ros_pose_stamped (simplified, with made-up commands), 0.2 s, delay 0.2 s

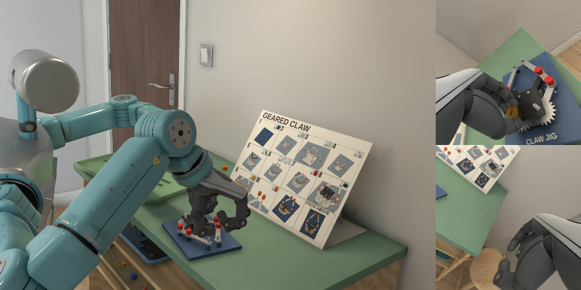R 490 -392 208, 0 0 -100, 99 15 0, 8, tips 18 30 107, 18 63 108, 6 43 74. L 569 12 57, 0 0 -100, -48 88 0, 16, tips 15 -31 124, 24 -62 125, 6 -63 125. Base. Camera 272 -1008 574, 30 90 -30, 95 -30 5
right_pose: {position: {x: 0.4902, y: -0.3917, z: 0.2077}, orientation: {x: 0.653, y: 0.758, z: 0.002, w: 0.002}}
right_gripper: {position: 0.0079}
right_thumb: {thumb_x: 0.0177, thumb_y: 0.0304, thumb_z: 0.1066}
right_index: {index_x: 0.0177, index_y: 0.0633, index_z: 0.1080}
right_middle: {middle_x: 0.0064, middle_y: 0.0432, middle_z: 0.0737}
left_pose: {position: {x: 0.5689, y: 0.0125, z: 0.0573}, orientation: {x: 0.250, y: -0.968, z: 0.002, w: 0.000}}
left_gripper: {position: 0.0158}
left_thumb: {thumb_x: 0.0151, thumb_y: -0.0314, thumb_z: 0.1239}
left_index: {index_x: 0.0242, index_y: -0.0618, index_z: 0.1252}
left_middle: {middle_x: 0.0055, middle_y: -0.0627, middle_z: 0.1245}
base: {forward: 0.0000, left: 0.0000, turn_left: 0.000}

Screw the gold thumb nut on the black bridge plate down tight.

right_pose: {position: {x: 0.4902, y: -0.3919, z: 0.2078}, orientation: {x: 0.653, y: 0.758, z: 0.001, w: 0.002}}
right_thumb: {thumb_x: 0.0177, thumb_y: 0.0297, thumb_z: 0.1067}
right_index: {index_x: 0.0177, index_y: 0.0632, index_z: 0.1079}
right_middle: {middle_x: 0.0064, middle_y: 0.0433, middle_z: 0.0739}
left_pose: {position: {x: 0.5693, y: 0.0128, z: 0.0564}, orientation: {x: -0.132, y: -0.991, z: 0.001, w: 0.000}}
left_gripper: {position: 0.0013}
left_thumb: {thumb_x: 0.0167, thumb_y: -0.0513, thumb_z: 0.1170}
left_index: {index_x: 0.0226, index_y: -0.0526, index_z: 0.1222}
left_middle: {middle_x: 0.0055, middle_y: -0.0540, middle_z: 0.1208}
base: {forward: 0.0000, left: 0.0001, turn_left: 0.000}
